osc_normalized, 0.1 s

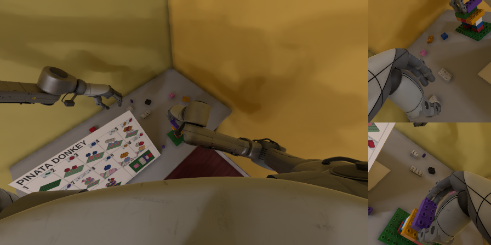R 442 10 140, 1 0 -100, 82 58 1, 57, tips 13 15 134, 26 88 136, 7 88 135, -11 46 61. L 556 329 169, 0 0 -100, -44 90 0, 42, tips 14 -22 134, 26 -80 135, 7 -80 135, -11 -43 71. Base. Camera 120 -3 712, 50 -4 -87, -7 -100 0

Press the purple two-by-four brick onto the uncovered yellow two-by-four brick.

[0.000, 0.000, 0.000, 0.000, 0.000, 0.000, 0.18, 0.000, -0.019, 0.013, -0.002, 0.006, 0.006, 0.000, 0.006, 0.006, 0.000, 0.000, 0.000, 0.000, 0.000, 0.000, 0.000, 0.000, 0.000, 0.18, 0.000, 0.000, 0.000, 0.000, 0.000, 0.000, 0.000, 0.000, 0.000, 0.000, 0.000, 0.000, 0.000, 0.000, 0.000]
